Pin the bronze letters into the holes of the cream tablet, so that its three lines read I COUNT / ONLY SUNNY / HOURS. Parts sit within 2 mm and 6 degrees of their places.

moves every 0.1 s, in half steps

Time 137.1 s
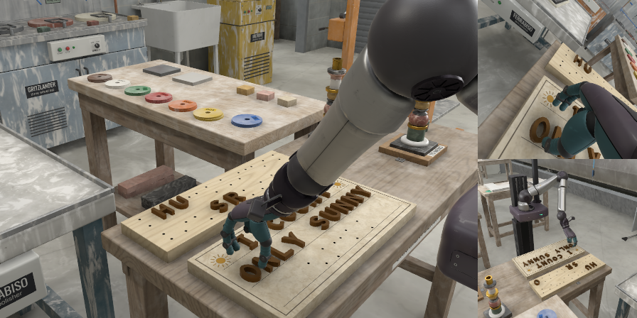C525 R507636431500600500424500565055t515512624i524582625m506582626r490540563l478539558e544522354

R472496608r500500502e454502596
R469498622500502500500r500500502e454504612
R468498624r500500502e461504613
R468498624e467508614
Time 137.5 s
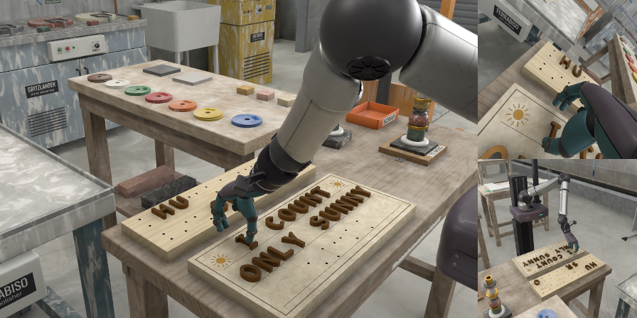C525 R502636451501600500425501566055t515512624i524582625m506582626r490540565l479539560e536523371

R468496624e474510613
R469496626501502503500e480512614
R470498625
R472500612
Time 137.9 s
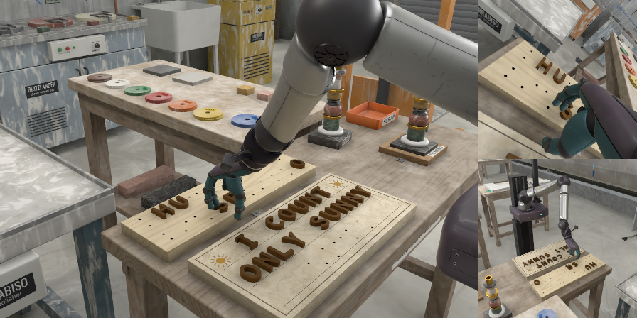C525 R496636473500600500425500566055t515512624i524582625m506582626r490540566l479539560e533524391

R476500596
R483504570
R490508549
R496508525
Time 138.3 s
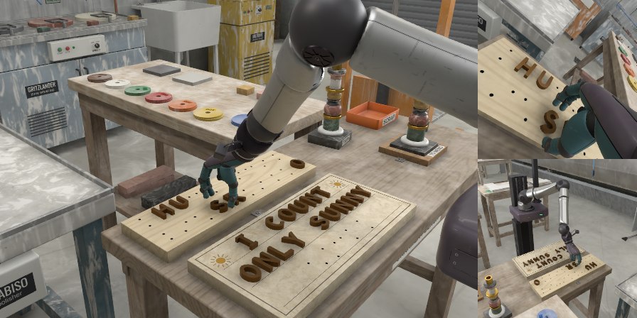C525 R493637485500600500425500566055t515512624i524582625m506582626r490540566l479539560e532528404

hold
hold
hold
R502508501500502500500
R502518501
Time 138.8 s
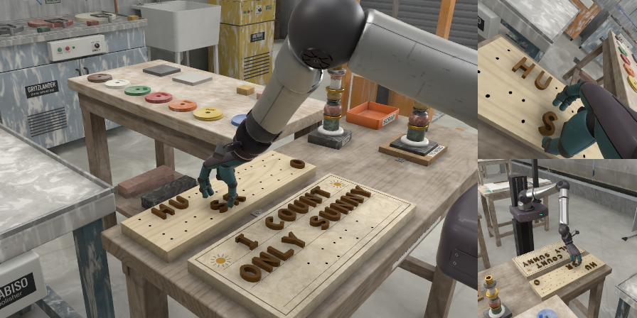C525 R492638486500600500425500566055t515512624i524582625m506582626r490540566l479539560e532529405

R502524501500502500500
R502522501t500505500i499495500m500495500
R503514499
R504508500t500505500i500495500m500494500
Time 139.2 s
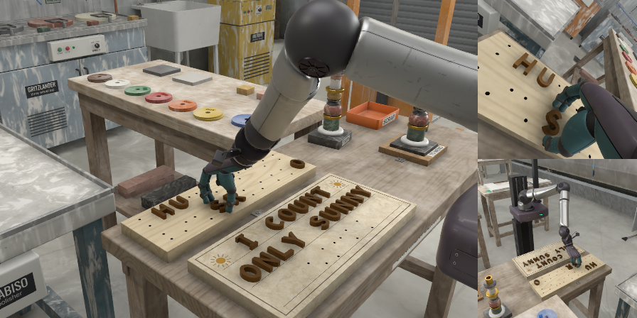C525 R492642486500600500426500567048t515515625i523578626m506578626r490540566l479539560e531532405

Rt500504500i500495500m500494500
Rt500504500i500495500
Rt500504500i500495500m500494500
Rt500501500i500495500m500494500
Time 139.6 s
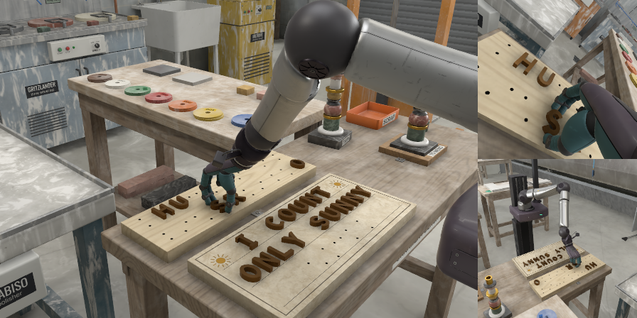C525 R492642486500600500426500567041t515517625i524572626m506572626r490540566l479539560e531532405

R503502499t500502499i500499499m500499499
R503500499t500508499i500498499m500498499r500500499l500500499
R504486497t500513498i499496499m500497498r500500497l501500497
R503472499t501514498i499495499m500495498
R505462498i499494499m500494498r500500497l501501497
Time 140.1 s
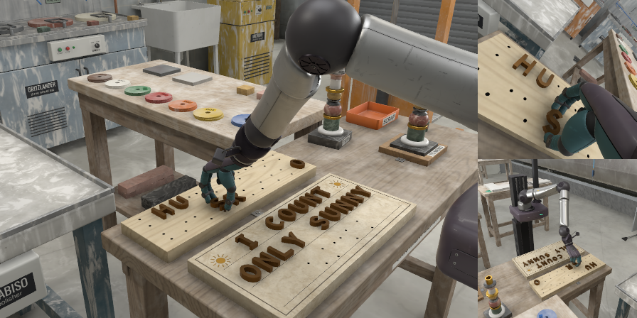C525 R492639486500600500426500567039t515519624i524572625m506572625r490540563l479539557e531531405

R513462498r500500497l501500497
R532470495
R558480490m500494499r500500497l500500498
R587490485
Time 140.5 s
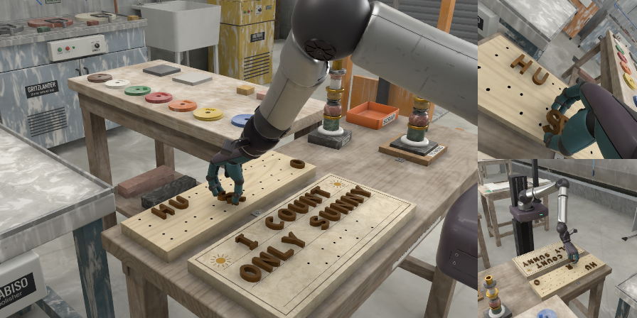C525 R498635485500600500426500567039t515519624i524572625m506572625r490540560l479539554e533526404

R608496480r500501497l500501498
R620498478e499498477
R626498476
R627500474r500501499l500501499
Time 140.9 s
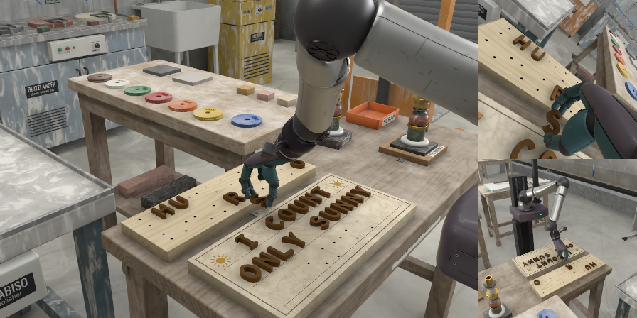C525 R518635481500600500426499567039t515519624i524572625m506572625r490540557l479540552e533525400

R628500477
R628500477
R628498477r499501499l500501499
R626498476
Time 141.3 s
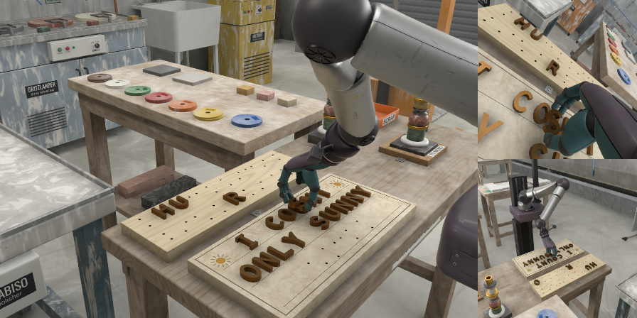C525 R540635477500600500426499567039t515519624i524572625m506572625r490542556l478542551e532526401

R626500476
R626500476
R623500477
R613500479
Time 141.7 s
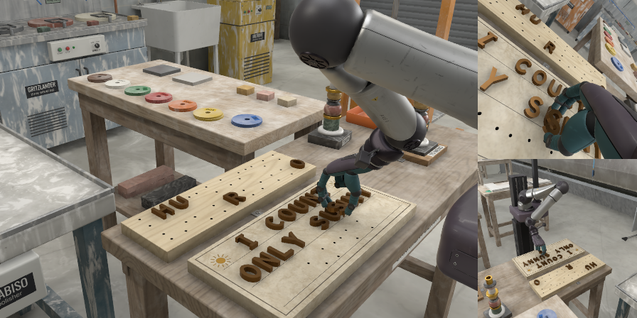C525 R561635473500600500426499567039t515519624i524572625m506572625r490542556l478542551e532529409

R598502482
R575508486
R552512491
R530510495
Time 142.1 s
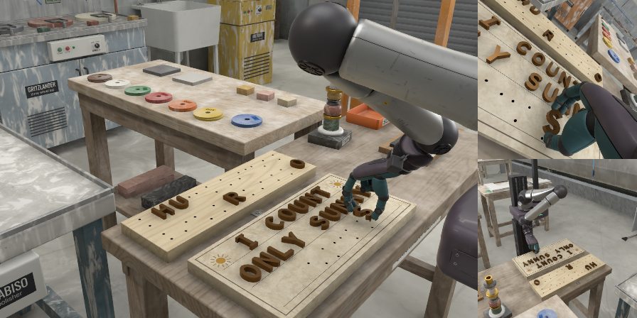C525 R573636470500600500426500567039t515519624i524572625m506572625r490542556l478542551e533534419

hold
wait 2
R503500499
R503502499500502500500
R504506497500504500500
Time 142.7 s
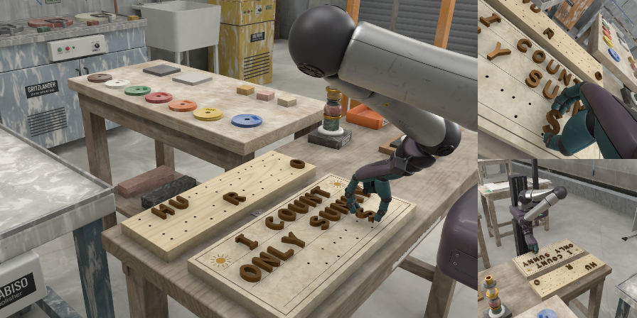C525 R574637470500600500426500567039t515519624i524572625m506572625r490542556l478542551e534536421

R504510497
R503512499
R503514499
R503514499
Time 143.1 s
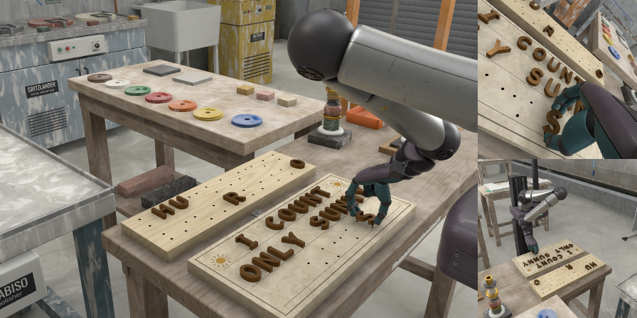C525 R574639470500600500427500568039t515519624i524572625m506572625r490542556l478542551e533537421

R503512499
R502512501
R503512499
R503510499
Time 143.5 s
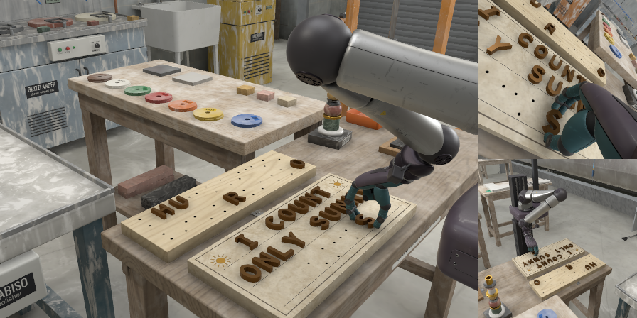C525 R574641470500600500427500568039t515519624i524572625m506572625r490542556l478542551e533539422

hold
hold
R502498501
hold
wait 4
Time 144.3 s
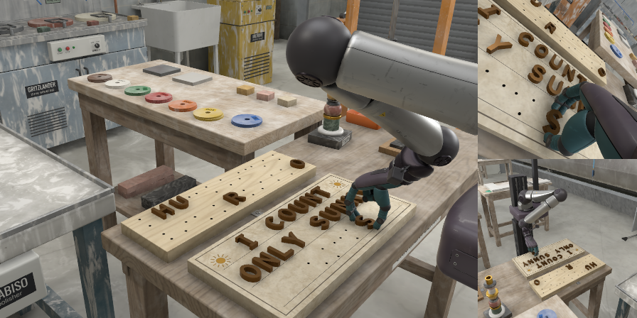C525 R574642470500600500427500568039t515519624i524572625m506572625r490542556l478542551e533540422

Rt501506499i500497499m500497499r500501500
R501498498t500499500i500499500m500499500r500500499
Rt500498500i500502500m500502500r500499500
R503496499t500496500i500505500m500505500r500499500
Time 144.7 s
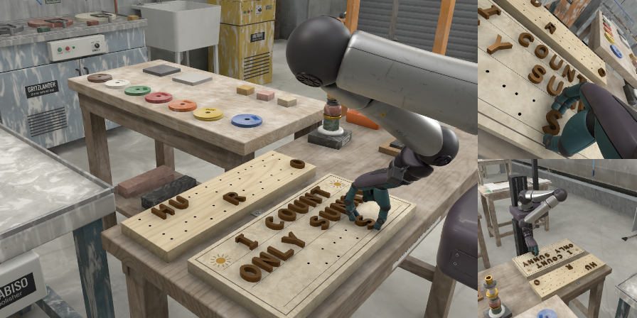C525 R574642470500600500427500568043t515516624i524574625m506573626r490541556l478542551e533539422

R503482499t500494500i500509500m500510500r500499502l500499501
R502470501t500495500i500507500m500508500r500501504l501497503
R500468500t500498500m500504500r500499505l500499504
R492476502500502500500l500499503
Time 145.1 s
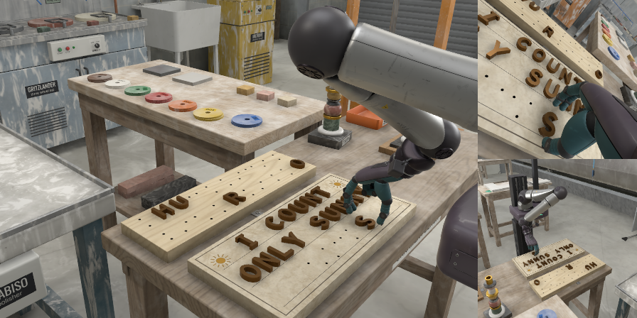C525 R573637470500600500427500568055t515512624i524581625m506582626r490541560l478540554e533536421

R472484510r500499506
R445490518500502500500l500500503
R413494528500504500500
R391496535500506500500l501501503
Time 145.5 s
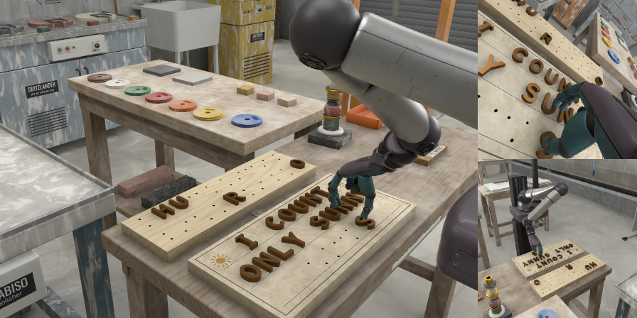C525 R563636474500600500428500570055t515512624i524581625m506582626r490540565l478540557e533531414

R377498539500506500500l501500502
R373498539500506500500
R372498541502506501500
R372498541502506501500l500499501
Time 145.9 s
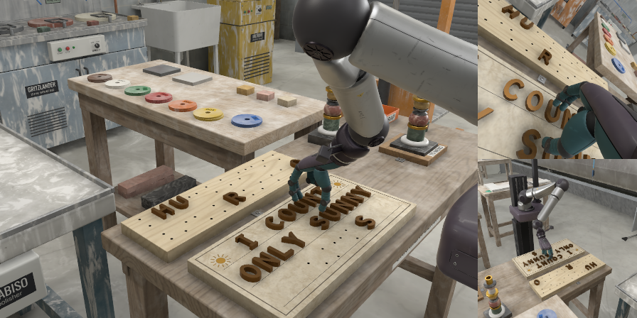C525 R541636481500600500431500572055t515512624i524581625m506582626r490540566l479540559e533526406

R372498541502506501500
R373496543500506500500
R374496542500506500500
R376496543502506501500
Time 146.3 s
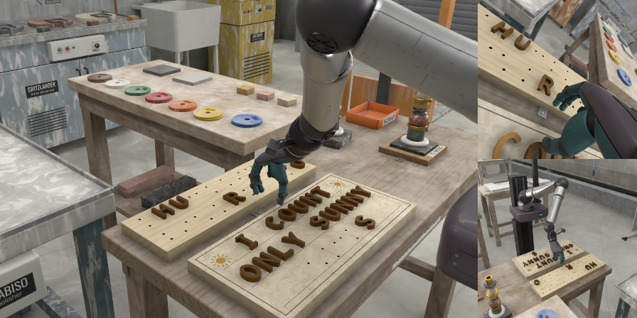C525 R519636488501600499434501575055t515512624i524581625m506582626r490540566l478539560e534524406

R385498537
R402500532502504501500
R428506525
R450510517
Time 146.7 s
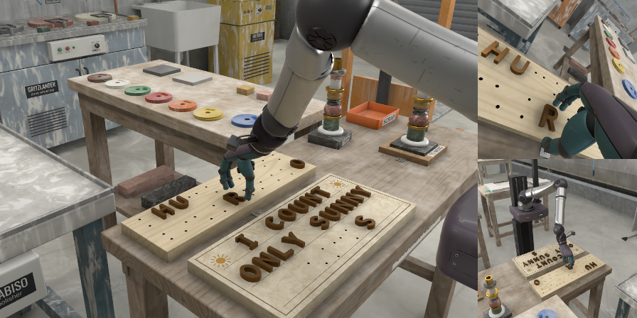C525 R502637493500600500435500576055t515512624i524581625m506582626r490540566l478539560e535524411

R475508509
hold
hold
hold
R503508499499502502500
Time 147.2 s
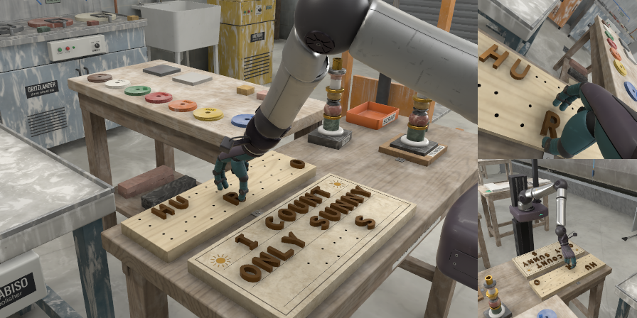C525 R500637494500600500435500576055t515512624i524581625m506582626r490540566l478539560e534526412

R504518500
R504524500
R502522501t500505500i500495500m500495500
R502514501
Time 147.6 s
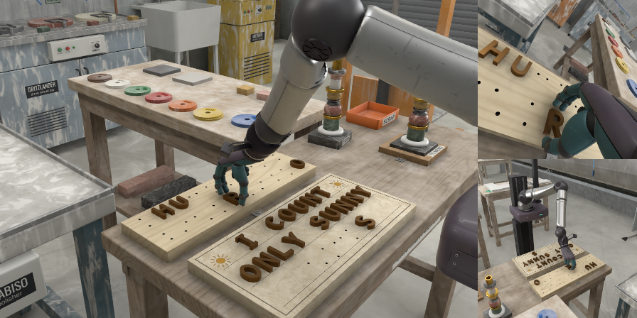C525 R500641494500600500436500577053t515513624i524580625m506581626r490540566l478539560e533528413

R502508501t500505500i500495500m500495500
Rt500504500i500495500m500495500
Rt500504500i500495500m500495500
Rt500499500i500496500m500495500
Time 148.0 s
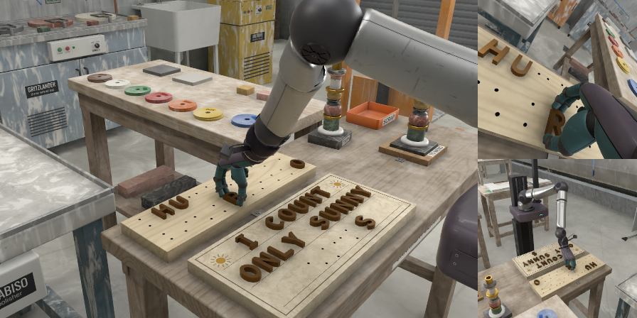C525 R500642494499600500436500577043t515517624i524574625m506576626r490540566l478539560e533529413

Rt500503499i499500500m500498499
Rt500508499i500499500m500497499r500500499l501500498
R504500497t501513498i500497499m500496498r500500497
R504486497i500496499m500495499l501500497
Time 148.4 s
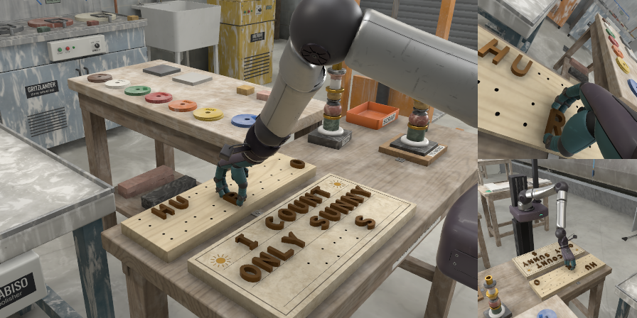C525 R500642494500600500436500577042t515518624i524574625m506575625r490540564l479539558e533529413

R505472498t500512498i499494499m500494499r500500497
R507460499t500511499r500500497l501500497
R512462495r500500497
R530472486r500500497l500500498
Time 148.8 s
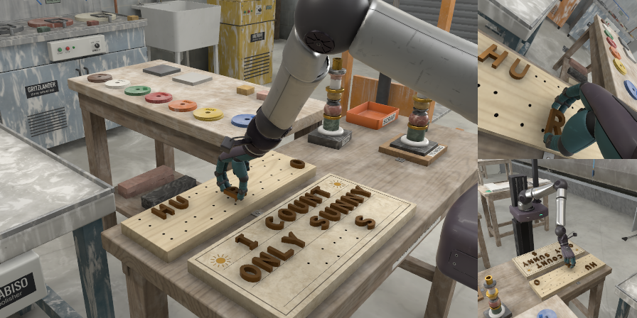C525 R500637494500600500436500577041t515518624i523573625m506575625r490540561l479539555e535525412

R551482473r500501497l500500498
R579490458
R600494449r500501498l500501498
R611498444
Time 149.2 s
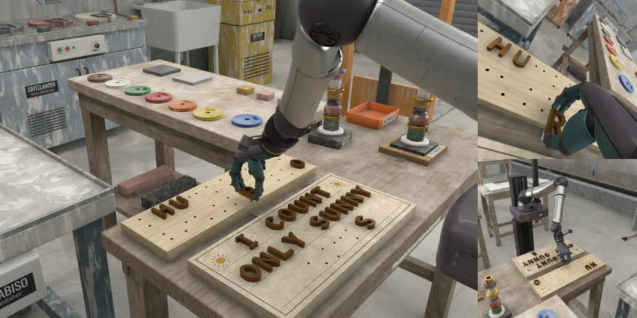C525 R511635488500600500436500577041t515518625i523573625m506575625r490541558l479539553e535522406

R617498442
R617500442r499501499l500501499
R617498442
R615500441
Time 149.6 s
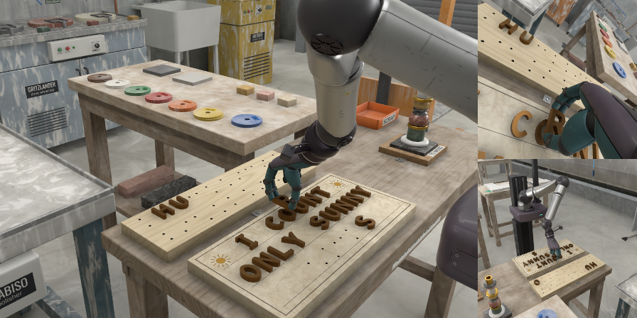C525 R531635478500600500436500577041t515518625i523573625m506575625r490541557l478541551e533523398

R615498441r500502499l500501499
R616500439
R615500441
R605500447
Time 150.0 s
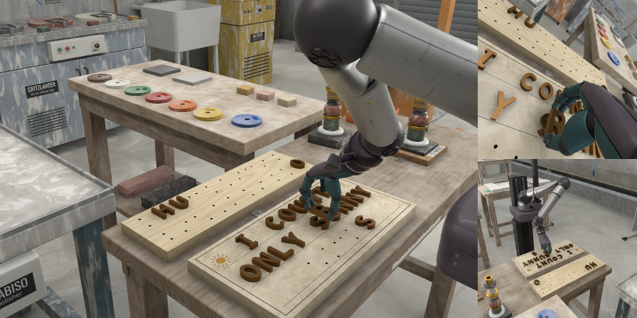C525 R550635467500600500436500577041t515518625i523573625m506575625r490543556l478542551e532526395

R591502456
R568508466
R547512475
R527510487
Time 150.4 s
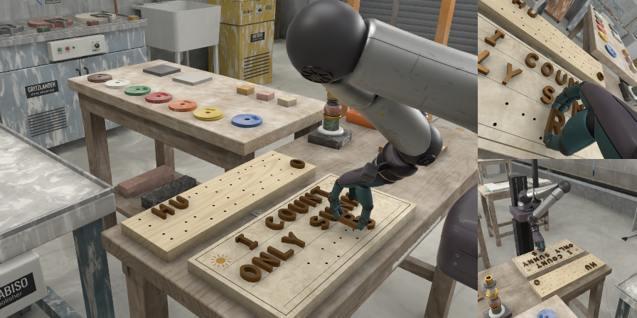C525 R563636461500600500436500577041t515518625i523573625m506575625r490543556l478542551e530532398

hold
R505500498
hold
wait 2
R503502499500498500500
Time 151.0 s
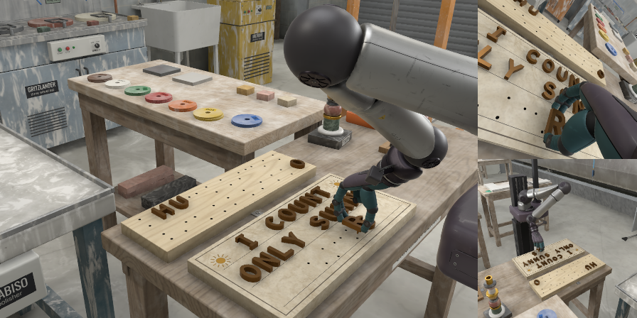C525 R564637460500600500436500577041t515518625i523573625m506575625r490543556l478542551e530533399

R504504500500496500500
R504508500
R504510502
R502512501
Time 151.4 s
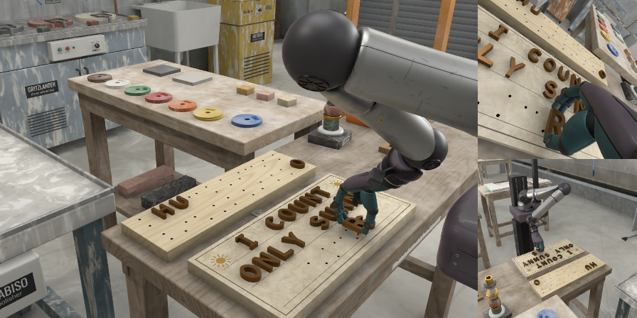C525 R565638460500600500435500576041t515518625i523573625m506575625r490543556l478542551e529535400

R502514501
R503514499
R503514499
R503512499
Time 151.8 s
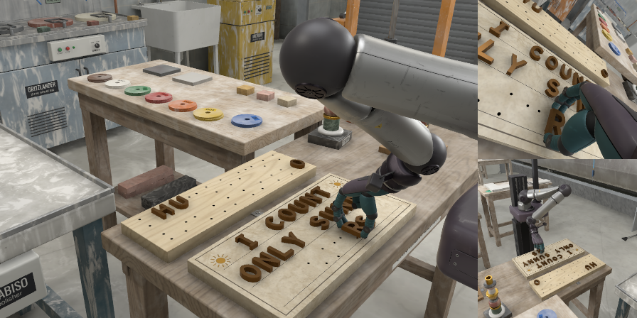C525 R565641460500600500435500576041t515518625i523573625m506575625r490543556l478542551e529537400

R502512501
hold
hold
R503498499
hold
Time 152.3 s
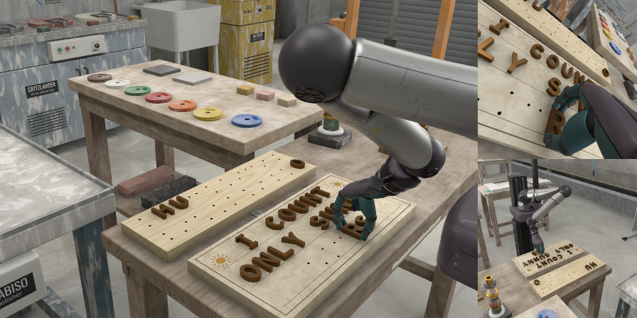C525 R565642460500600500435500576041t515518625i523573625m506575625r490543556l478542551e529539401

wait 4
Rt500507499i500497500m500496499
Rt500501500i500499500m500499500
Rt500498500i500502500m500502500
R502494501t500496500i500504500m500504500
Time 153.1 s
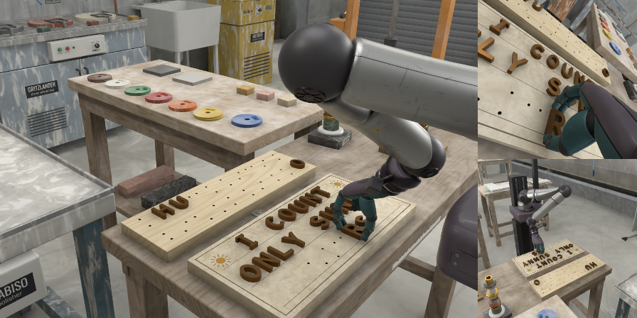C525 R565642460500600500435500576045t515516625i524575625m506576626r490543556l478542551e529538401

R503482499t500494500i500507500m500507500r500499501l500499501
R502470501m500505500r500499502l501497503
R500470500t500498500r500498506l500499504
R494476503500498500500r500499504l501499503
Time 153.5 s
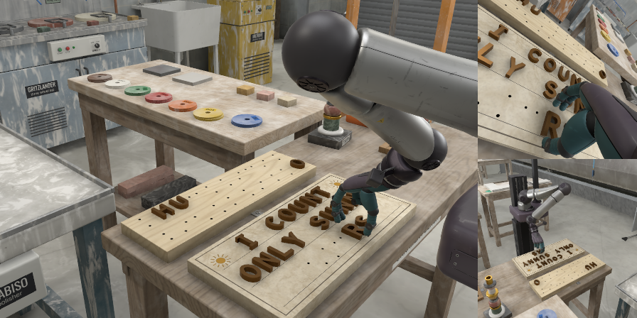C525 R564638460500600500435500576055t515512625i524581625m506582625r490541560l478540554e529535399

R472484510r500499507l501500505
R446490517500496500500
R413494527r500499503l500500504
R393496531500496500500r500500502
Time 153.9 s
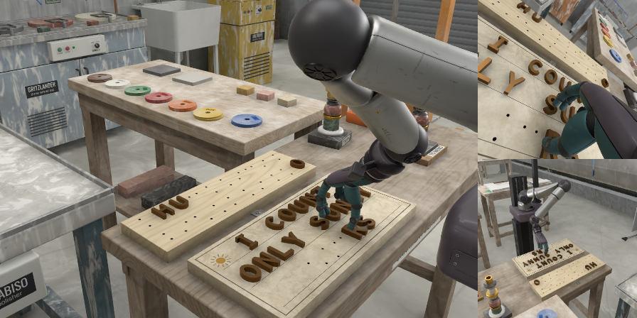C525 R554636463500600500433500574055t515512625i524581625m506582625r490540565l479539559e531530395

R378496537502496501500r500500501
R373498539502496501500
R373498539502496501500
R373498539500494500500
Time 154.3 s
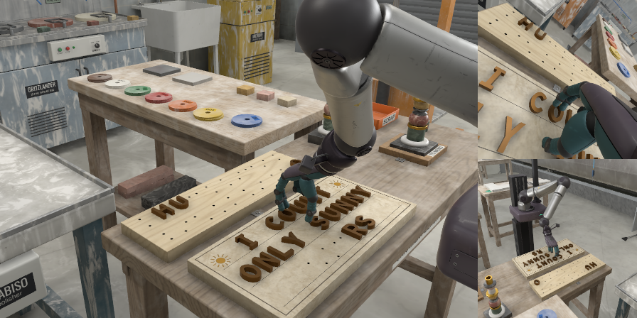C525 R532636470500600500431500573055t515512625i524581625m506582625r490540566l478539559e532525392

R374496537
R374498537502494501500
R374498537
R373498539502496501500
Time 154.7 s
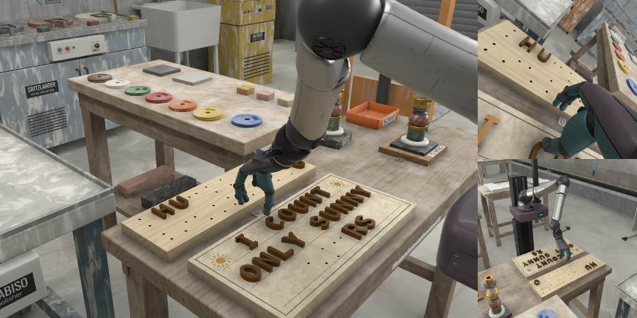C525 R510636477500600500429500571055t515512625i524581625m506582625r490540566l478539559e533523395

R375496540500496500500
R375496540499494502500
R373494539
R376496538501496503500
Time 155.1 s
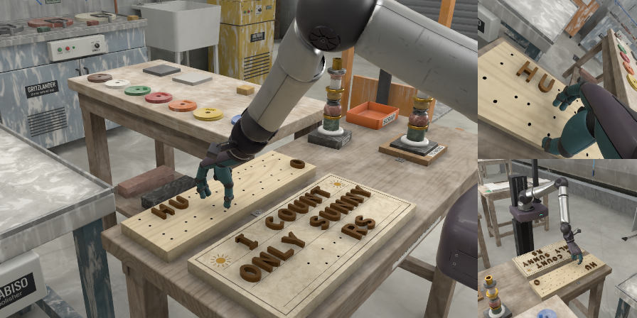C525 R488636483500600499427501568055t515512625i524581625m506582625r490540566l478539559e534523406

R386496535502496501500
R403500530502496501500
R427506522
R451510515
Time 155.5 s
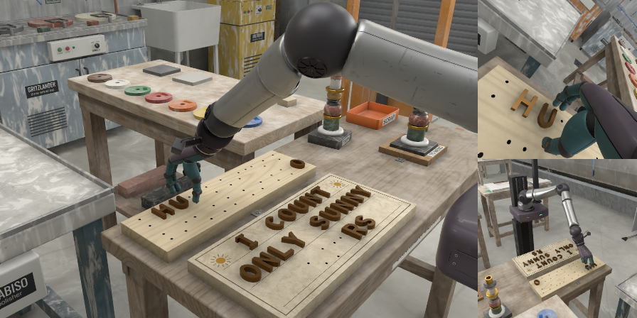C525 R471637488500600500426500567055t515512625i524581625m506582625r490540566l478539559e531533410

R476510507
hold
hold
hold
R503508499
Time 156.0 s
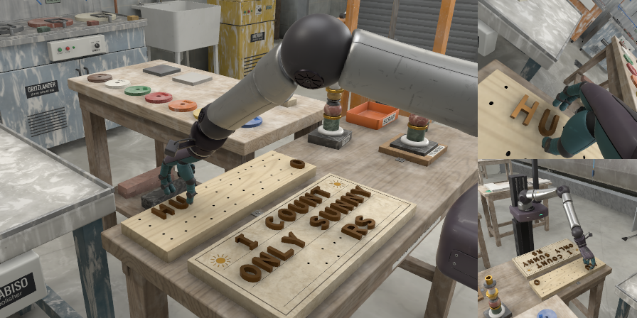C525 R469638489500600500426500567055t515512625i524581625m506582625r490540566l478539559e530537410

R504518500
R504524500
R504520502t500505500i500495500m500495500
R502512501
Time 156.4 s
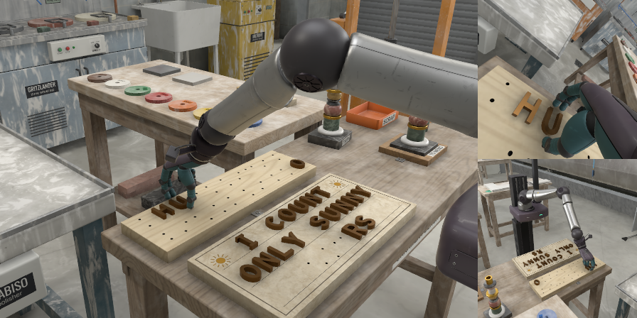C525 R469641489500600500426500567053t515513625i524580625m506581626r490540566l478539559e530539411

R503506499t500505500i500495500m500495500
Rt500504500i500495500m500495500
Rt500504500i500495500m500495500
Rt500505500i500498500m500495500
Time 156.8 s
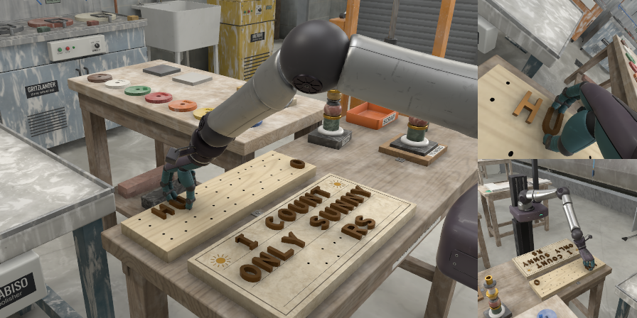C525 R469642489500600500426500567043t515516625i524574626m506575626r490540566l478539559e530539412

Rt500502500m500499500
Rt500506499i500497499m500498499r500500499l501500499
R503500499t501511498i499495499m500496498r500500497l501500497
R503486499t501513498i499494499m500495498e498500490
R503472499r500500497l501500497
R505460498i500493499m500494499r500500497
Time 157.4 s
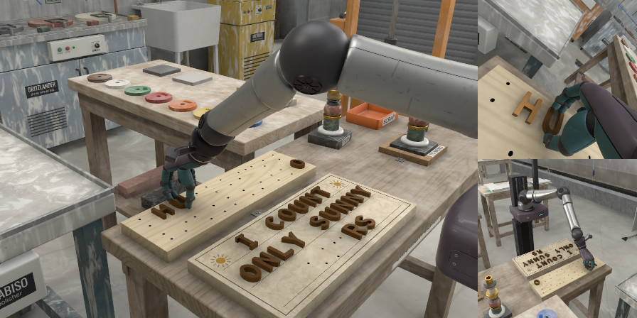C525 R469640489500600500426500567041t515518624i523573625m506574625r490540563l479539556e530539411

R513460498l500500498
R532472487r500500497l500500498
R555482477
R583490467i499494499r500501497l500501498e526424502
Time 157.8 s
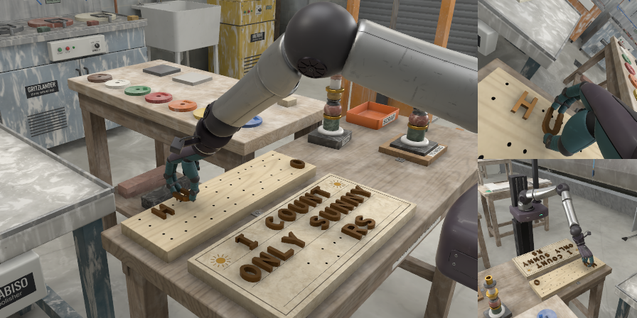C525 R473635487500600500426500567041t515518625i524573625m507573625r490540560l479539554e532531409

R606494459e531420501
R618498452e524436481
R625500448r500501498l500501498e512460456
R623500447e501480439
